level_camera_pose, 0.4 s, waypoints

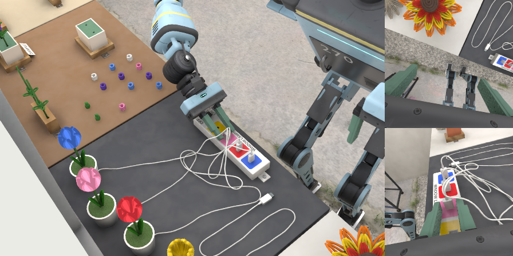R 21 890 694, 53 47 -70, -79 0 -61, 27. L 280 618 419, 0 100 0, -72 0 69, 110. Base. Camera 1718, -5 78 62, 100 7 0
R505722423553547430421500439027 L570654355500600500428500569110 B500500500

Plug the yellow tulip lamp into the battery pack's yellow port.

R502715427550553431417505444027 B499500500
